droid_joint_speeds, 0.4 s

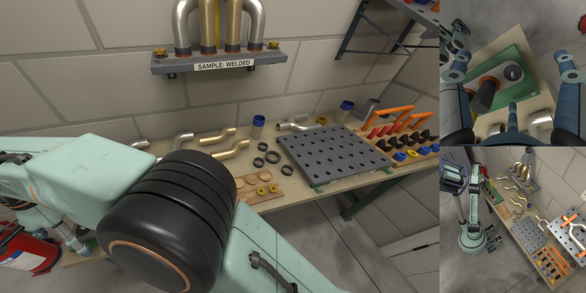R joints -60 35 60 -11 79 31, 344 513 815, -2 0 -100, 86 50 -2, 142, tips 0 -82 147, 70 41 147, -71 41 146. Torso joints 9. Base. Head -14 45. Camera 103 190 1259, 69 -18 -70, -25 -97 0

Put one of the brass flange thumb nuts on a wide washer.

[0.00, 0.00, 0.00, 0.00, 0.00, 0.00, 0.21, 0.000, 0.034, 0.001, -0.035, -0.022, 0.001, 0.038, -0.023, 0.001, 0.000, 0.000, 0.000, 0.000, 0.00, 0.00]
